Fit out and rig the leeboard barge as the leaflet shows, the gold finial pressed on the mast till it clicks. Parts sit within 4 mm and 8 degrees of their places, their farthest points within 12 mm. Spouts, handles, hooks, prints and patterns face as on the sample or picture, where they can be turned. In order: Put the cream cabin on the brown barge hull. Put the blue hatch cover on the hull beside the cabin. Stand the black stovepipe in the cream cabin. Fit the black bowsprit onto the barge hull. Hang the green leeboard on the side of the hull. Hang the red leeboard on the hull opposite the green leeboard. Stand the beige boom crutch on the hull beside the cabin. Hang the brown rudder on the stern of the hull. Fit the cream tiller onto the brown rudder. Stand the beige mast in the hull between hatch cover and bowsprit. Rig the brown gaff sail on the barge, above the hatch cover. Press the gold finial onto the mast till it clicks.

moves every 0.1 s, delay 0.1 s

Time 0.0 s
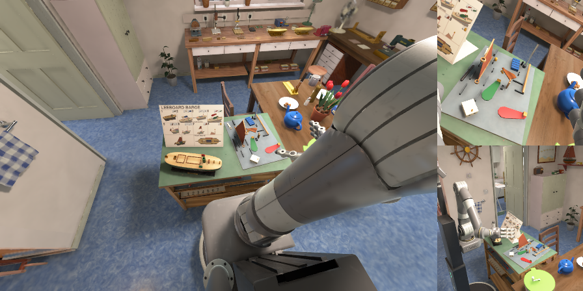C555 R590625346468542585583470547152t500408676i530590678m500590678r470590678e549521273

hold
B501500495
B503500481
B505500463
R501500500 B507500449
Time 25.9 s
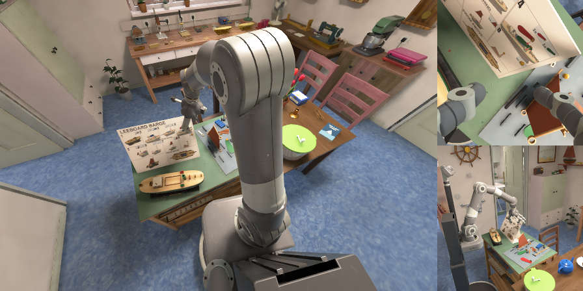C555 R469645393481598510537498593057t500459676i530625657m500539678r470624657e516530305

R534500547502512503500r500500501e501509521
R534500547502511503500r500500501e501510522
R533500546502511503500r500499501
R534500546502512503500
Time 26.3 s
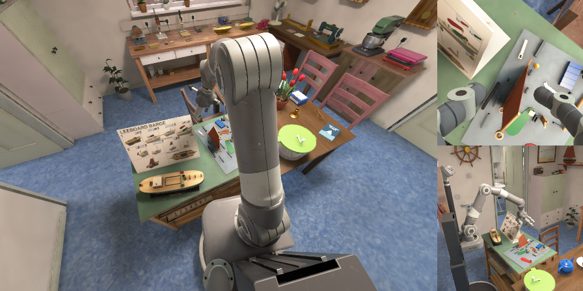C555 R484646414478597515553499585057t500459676i530625657m500539678r470625657e518534316

R534501546502512502500
R534503547502511502500
R533507546503511503500
R530518541503510503500
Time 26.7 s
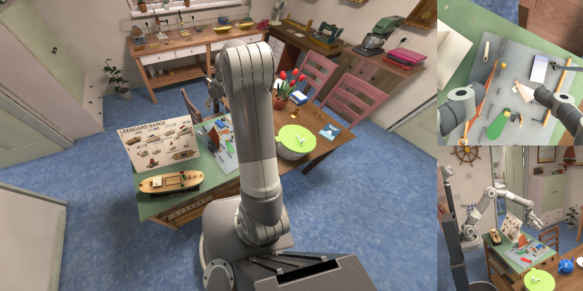C555 R499647435478595520567500574057t500459676i530625657m500539678r470624658e520541328

R526531535502509502500
R518544527502506501500
R512553518502504501500
R507556509
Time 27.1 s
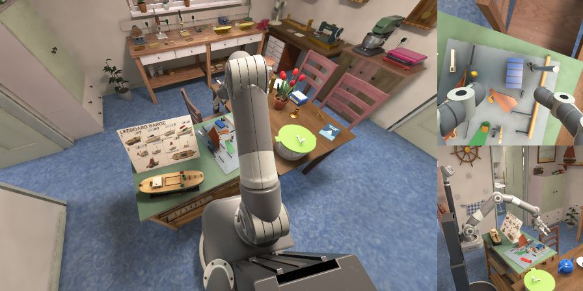C555 R510662449478594524575501566058t500459676i530625657m500539678r470624658e523553341

R503557504501502500500
R500557501501501500500
R498554499
R499543499
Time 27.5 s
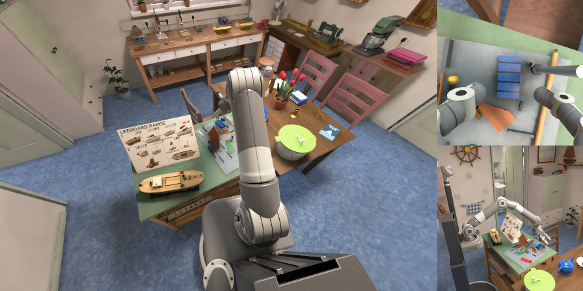C555 R512687451478594525576501565058t500459676i530625657m500539678r470624658e525565351

R499529499
R499513499
hold
hold
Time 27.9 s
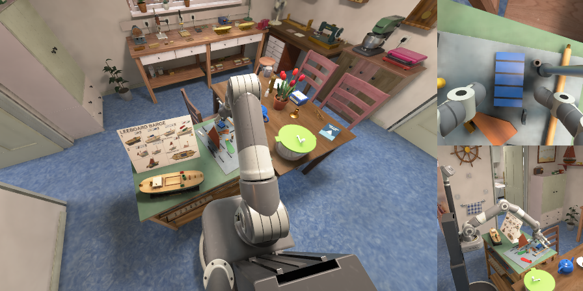C555 R511698451478594526576500565058t500459676i530625657m500539678r470624658e525572355

R499500499
R499502500
R501507499
R503512497
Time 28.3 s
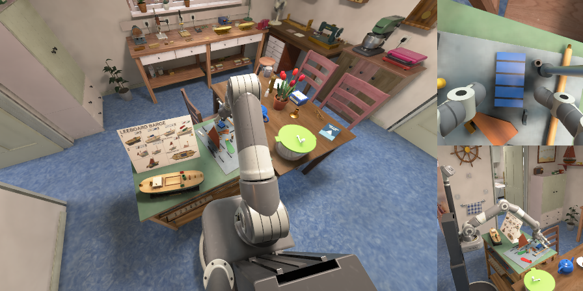C555 R511698451478594526576500565058t500459676i530625657m500539678r470624658e525572355

R503517497
R502519498
R500517499
R500514500
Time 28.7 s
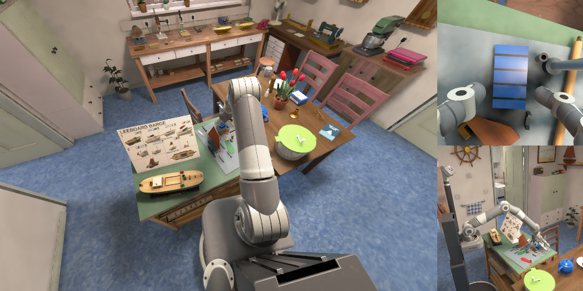C555 R512706450478594526576500565058t500459676i530625657m500539678r470624658e526575357

R500508500
hold
hold
Rt500504500m500495500
Rt500512500m500488500
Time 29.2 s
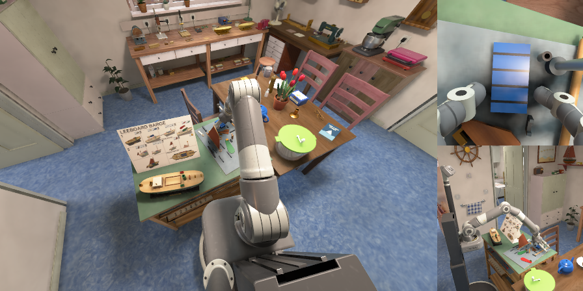C555 R512709450478594526576500565057t500459676i530625657m500539678r470624658e527578358

Rt500512500m500488500
Rt500512500m500489500
Rt500503499i500499501m500495499r500500499
Rt500506498i500495505m500488496r500497502
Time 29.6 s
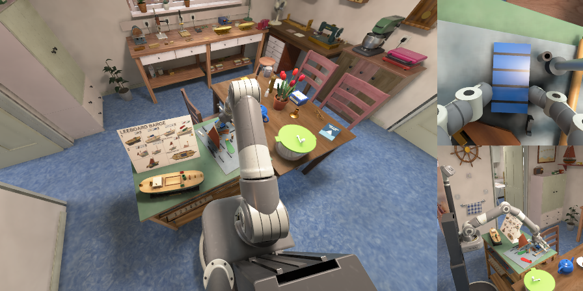C555 R512709450478594526576500565040t500468677i530625657m500531679r470624658e527578358

Rt500510496i500493506m500481493r500494505
Ri500492506r500493506
R500500500t500513496i500490508m500481494r500494505
Ri500493505r500495504
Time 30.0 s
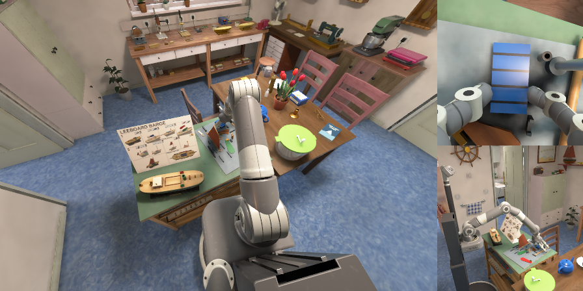C555 R512709450478594526576500565038t500468676i530614666m500529678r470614666e527578358

Rr500495503
Ri500498501r500497502
Ri500497502r500498501
R500498500i500495503r500496503
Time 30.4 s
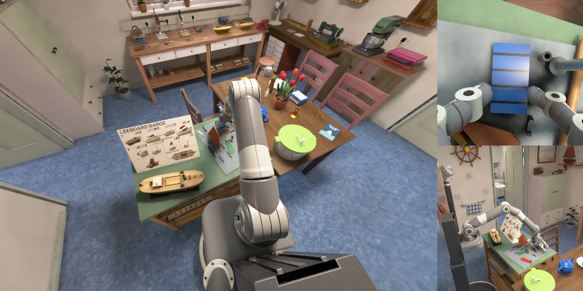C555 R512709450478594526576500565038t500468676i530609670m500529678r470609670e527578358

R500489500
R500478500
R500466500i500497501r500501499
R500457499
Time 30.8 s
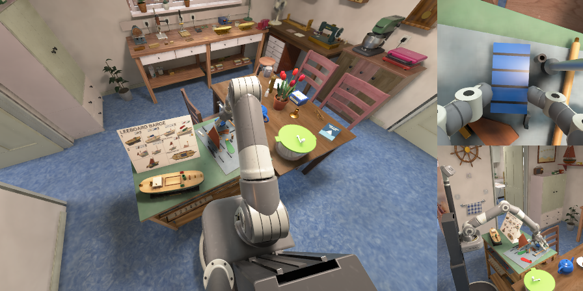C555 R512702450478594526576500565038t500468676i530604672m500529678r470605672e527575357

R500448500i500497501
R500443500i500495502
R500441500i500494503
R500442499
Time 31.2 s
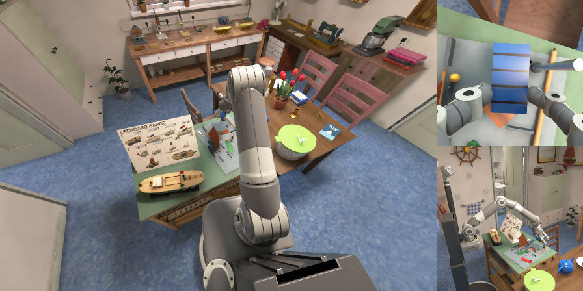C555 R512679450478594526576500565038t500468676i530599674m500529678r470603674e525562349

R497442496500499500500
R493445490500497500500
R487453477499494500500
R482462466499491500500
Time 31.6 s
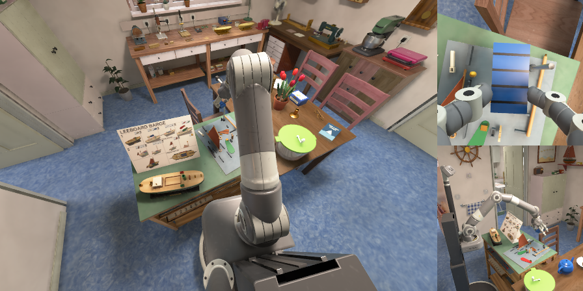C555 R510654446477594526574500567038t500468676i530596676m500529678r470603674e524551339

R477475457499489500500
R474487452499488500500
R472496450499487499500
R472499449499486499500
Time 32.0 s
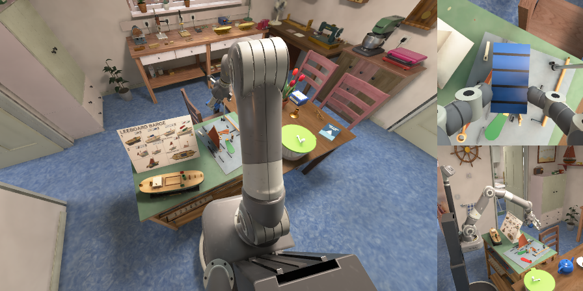C555 R499645427473594522562500578038t500468676i530596676m500529678r470603674e524538325

R472500449499486500500
R472500449499487500500
R472501449499487500500
R472500449499487500500
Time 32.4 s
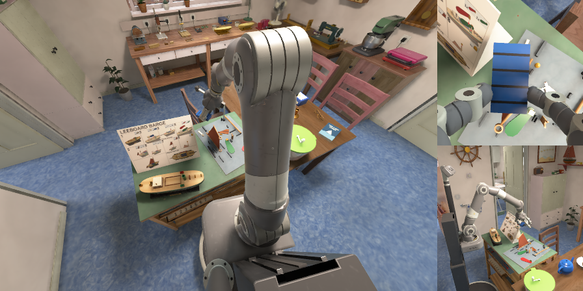C555 R487645404470594516545499589038t500468676i530596676m500529678r470603674e525530311

R473500450499487500500
R472500450499487500500
R472502450499487500500
R472505450499487500500
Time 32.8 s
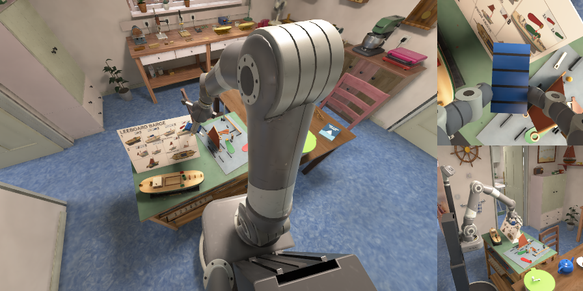C555 R474645381468594510527499596038t500468676i530596676m500529678r470603674e526526299

R474511451499488500500
R475517453499488500500
R475524455499488500500
R476530458499489500500
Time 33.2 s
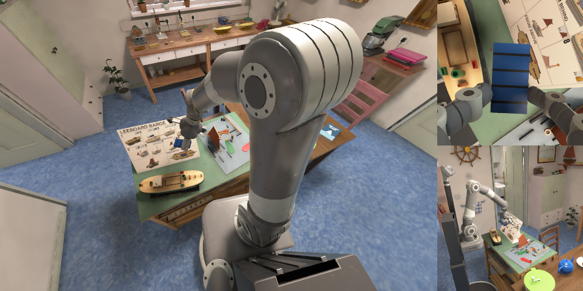C555 R463651360467594503508499600038t500468676i530596676m500529678r470603674e526524292

R479536461500490500500
R481540464500491500500
R481542466500491500500
R482541468500492500500
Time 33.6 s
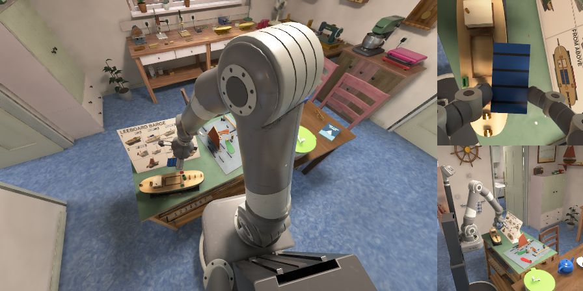C555 R453667342467595498493500600038t500468676i530596676m500529678r470603674e520526296

R485537472499493500500
R489532479500495500500
R494526488500497501500
R497520495
